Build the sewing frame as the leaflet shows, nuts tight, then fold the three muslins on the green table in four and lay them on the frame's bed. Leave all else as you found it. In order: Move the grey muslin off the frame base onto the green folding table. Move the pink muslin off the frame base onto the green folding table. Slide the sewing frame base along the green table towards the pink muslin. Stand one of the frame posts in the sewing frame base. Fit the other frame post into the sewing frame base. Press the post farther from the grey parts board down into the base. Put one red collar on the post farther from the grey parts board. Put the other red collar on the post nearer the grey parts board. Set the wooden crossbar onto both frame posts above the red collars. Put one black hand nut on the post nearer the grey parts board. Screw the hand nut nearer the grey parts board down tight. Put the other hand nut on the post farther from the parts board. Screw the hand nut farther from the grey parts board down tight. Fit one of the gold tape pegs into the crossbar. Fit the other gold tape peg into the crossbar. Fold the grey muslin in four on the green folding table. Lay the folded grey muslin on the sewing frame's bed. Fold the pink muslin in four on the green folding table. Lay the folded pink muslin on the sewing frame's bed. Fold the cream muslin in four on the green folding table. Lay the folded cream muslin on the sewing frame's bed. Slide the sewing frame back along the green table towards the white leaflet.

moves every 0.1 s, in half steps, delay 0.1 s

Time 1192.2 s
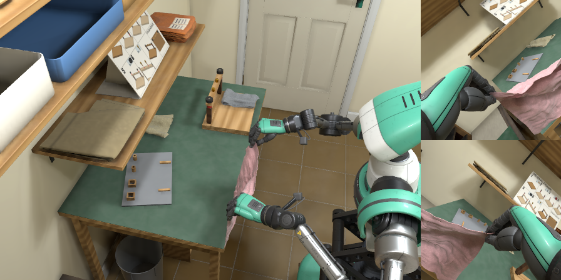C543 R542756523450587503414450505000t513544624i521552626m504548626r487547621l472549610e631777575 L520757445459586529571550450000t512456624i520449626m503451625r488453622l473451609e603735348

hold
hold
hold
hold
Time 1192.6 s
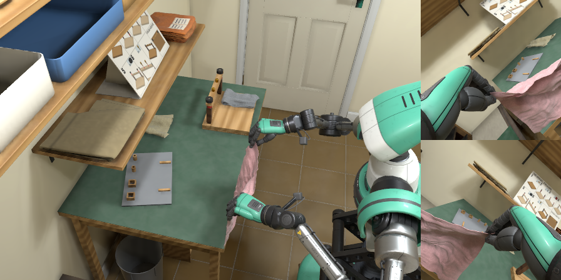C543 R542757524450587503414450505000t513544624i521552626m504548626r487547621l472549610e631777575 L520757446459586529571550450000t512456624i520449626m503451625r488453622l473451609e603736348

hold
hold
hold
hold
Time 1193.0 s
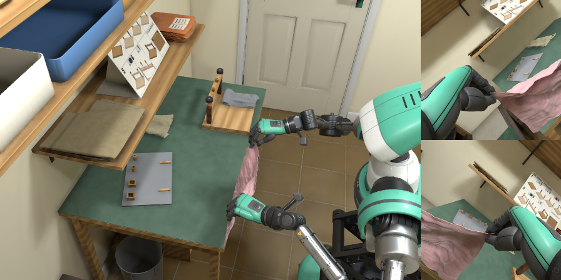C543 R542756524450587503414450505000t513544624i521552626m504548626r487547621l472549610e631777575 L520756445459586529571550450000t512456624i520449626m503451625r488453622l473451609e603736347

hold
hold
hold
hold
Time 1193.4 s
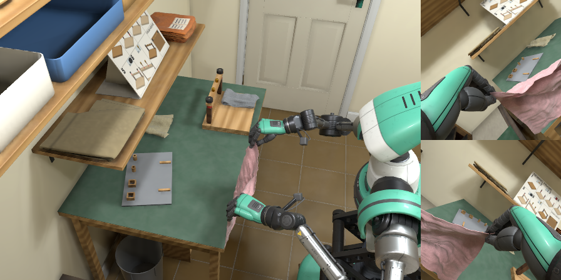C543 R542756524450587503414450505000t513544624i521552626m504548626r487547621l472549610e631777575 L520756445459586529571550450000t512456624i520449626m503451625r488453622l473451609e603736347

hold
hold
R504502501500500498500 L504502497
R509506503499498496500 L509506494
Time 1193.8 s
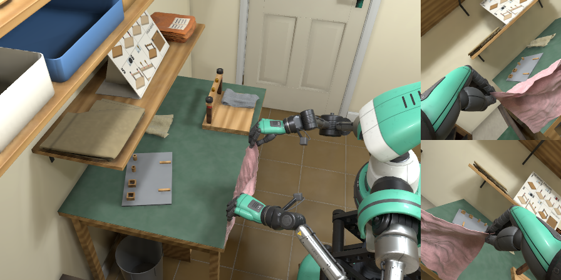C543 R542757524450587503414450505000t513544624i521552626m504548626r487547621l472549610e631777575 L520756445459586529571550450000t512456624i520449626m503451625r488453622l473451609e603736347

R515510504501496492500 L513512492
R519514505500496490500 L517516491e522434500
R515520506500496488500 L515520491500500498500e518452501
R509524505500496488500 L511524494
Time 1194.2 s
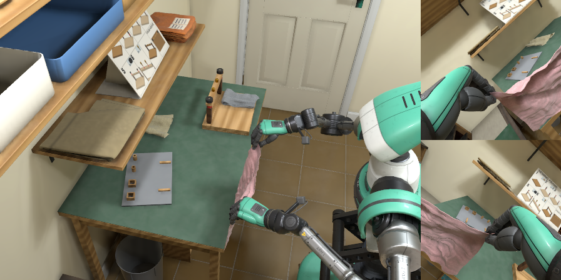C543 R545759524455589502411455503000t513544624i521552626m504548626r487547621l472549610e633777576 L523759444459586529571550450000t512456624i520449626m503451625r488453622l473451609e607724347

R504534501 L504532497
R500536500499500496500 L498534498
R498532500 L498530498
R496524503 L496518501
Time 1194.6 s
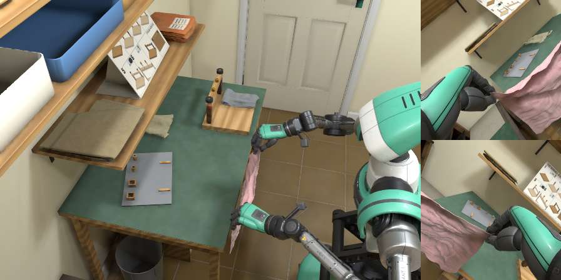C543 R546766525460592501409460502000t513544624i521552626m504548626r487547621l472549610e636778577 L524766443459587529571550450000t512456624i520449626m503451625r488453622l473451609e607723347

R492514503 L489508504
R485506505 L481504505
R474500504 L473500507
R469500507 L467498508500500502500
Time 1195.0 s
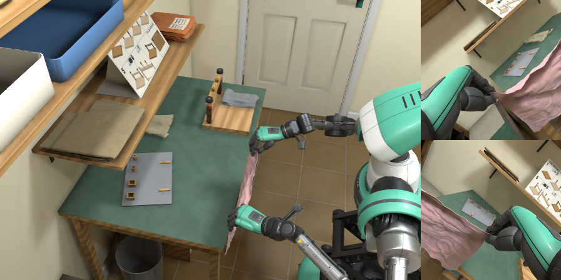C543 R543769526460591501409460502000t513544624i521552626m504548626r487547621l472549610e637779577 L521768444459587529571550450000t512456624i520449626m503451625r488453622l473451609e605729347

R465500508 L463500508
R461500511 L461498511
R463500510500500502500 L463500510
R465502510501500504500 L467502510
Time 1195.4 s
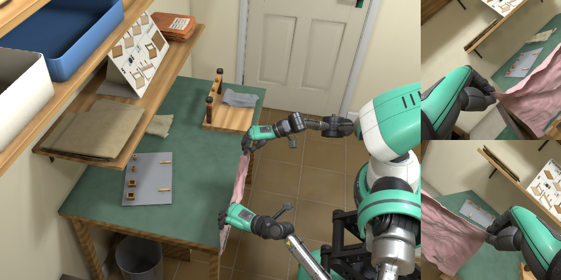C543 R536769527460592501408460502000t513544624i521552626m504548626r487547621l472549610e633779575 L513768446459587529571550450000t512456624i520449626m503451625r488453622l473451609e600747350

R469502509501502506500 L471502509503498504500
R471504507499502508500 L473502507
R473506507499504508500 L473506507503500504500
R473508509499504508500 L471508507503500504500
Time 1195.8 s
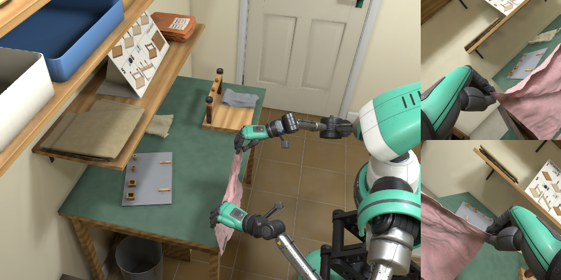C543 R529770529456590501410456503000t513544624i521552626m504548626r487547621l472549610e631779574 L507769448458586530570551451000t512456624i520449626m503451625r488453622l473451609e595755354

R475506506499502508500 L473506507503500504500
R477506506501502508500 L477506506501500504500
R483504505501502506500 L483504505501500504500
R489504504501502504500 L488504502
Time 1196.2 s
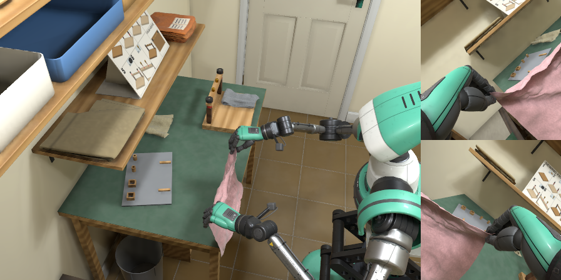C543 R524771531451587503413451504000t513544624i521552626m504548626r487547621l472549610e630781572 L502770449456584531569554451000t512456624i520449626m503451625r488453622l473451609e593760358

R494502503
R498500500500500502500
hold
hold
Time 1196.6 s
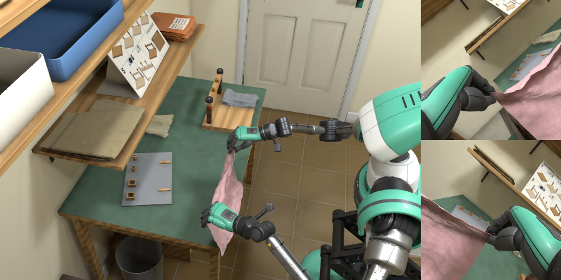C543 R522772531450587503414450505000t513544624i521552626m504548626r487547621l472549610e630781571 L500771449455584531569554451000t512456624i520449626m503451625r488453622l473451609e592761359

hold
R496500501 L496500503
R492502501500500502500 L490502504502500502500
R485504505 L485504505
R481506505499500504500 L480506503502500502500
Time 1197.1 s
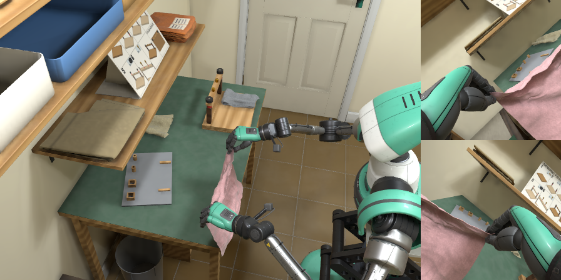C543 R521772531449586503414449505000t513544624i521552626m504548626r487547621l472549610e630781571 L499771450455583532568555452000t512456624i520449626m503451625r488453622l473451609e592762359

R477506506499500506500 L477506506503500504500
R475510508501500506500 L473510507
R473512509501500506500 L471512507503500504500
R471512507501500506500e493498497 L471510507503500506500
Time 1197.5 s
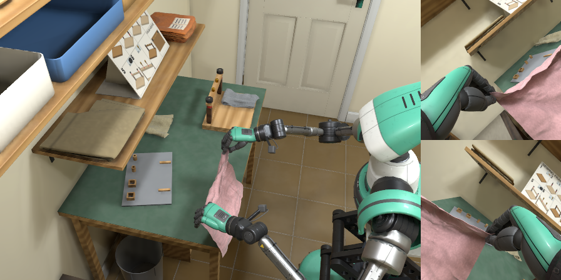C543 R516774533446584503416446504000t513544624i521552626m504548626r487547621l472549610e629782570 L494773451454582533567557453000t512456624i520449626m503451625r488453622l473451609e590765362

R471512507501500506500 L473510507
R473510509499500506500 L473512507503500504500
R475514506499500506500 L473514507503500504500
R475516506 L473514507503500504500
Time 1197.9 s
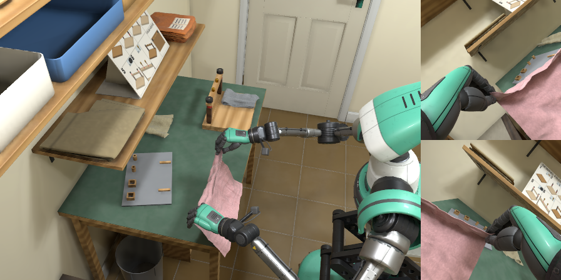C543 R510776534443582503418443505000t513544624i521552626m504548626r487547621l472549610e628782569 L488776453451580534566560454000t512456624i520449626m503451625r488453622l473451609e587767366

R475516506501500506500 L475514506503498504500
R475514506501500506500 L475514506
R475516508501500506500 L475516506503500504500
R475516508499500506500 L473516507
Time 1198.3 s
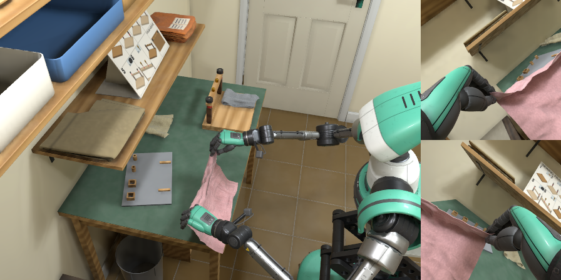C543 R504780536440580503420440504000t513544624i521552626m504548626r487547621l472549610e626783567 L482779454450579535565561455000t512456624i520449626m503451625r488453622l473451609e585770370

R475520506499500506500 L475518506501500504500
R475520506501500506500 L475516506501500504500
R477518506501500506500 L477518506503500504500
R477516506501500506500 L475518506
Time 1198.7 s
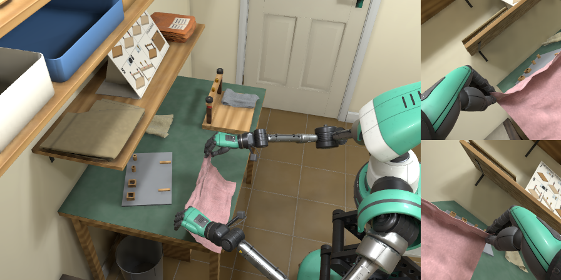C543 R499784537437578503422437504000t513544624i521552626m504548626r487547621l472549610e625784564 L477783456448577536563564455000t512456624i520449626m503451625r488453622l473451609e582771374

R477518508499500506500 L477518506503500504500
R477518508 L477518506503500504500
R477520506501500504500 L476518504503500504500
R477518506501500504500 L476520504503500504500
